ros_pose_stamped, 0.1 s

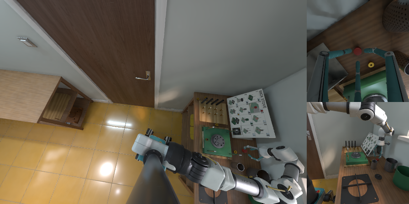R 318 -783 57, 0 1 -100, -73 69 1, 47, tips 0 -30 200, 26 15 200, -26 15 200. Base. Camera 31 7 1137, 34 15 -93, 39 -92 -1
pose: {position: {x: 0.3183, y: -0.7832, z: 0.0569}, orientation: {x: 0.396, y: -0.918, z: -0.005, w: 0.000}}
gripper: {position: 0.0475}
thumb: {thumb_x: 0.0000, thumb_y: -0.0302, thumb_z: 0.1996}
index: {index_x: 0.0260, index_y: 0.0148, index_z: 0.1995}
middle: {middle_x: -0.0263, middle_y: 0.0151, middle_z: 0.1998}
base: {forward: 0.0000, left: 0.0000, turn_left: 0.000}

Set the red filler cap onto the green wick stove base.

pose: {position: {x: 0.3174, y: -0.7834, z: 0.0478}, orientation: {x: 0.398, y: -0.917, z: -0.002, w: 0.001}}
gripper: {position: 0.0481}
thumb: {thumb_x: 0.0000, thumb_y: -0.0299, thumb_z: 0.1996}
index: {index_x: 0.0264, index_y: 0.0149, index_z: 0.1996}
middle: {middle_x: -0.0262, middle_y: 0.0147, middle_z: 0.1996}
base: {forward: 0.0000, left: 0.0002, turn_left: 0.000}
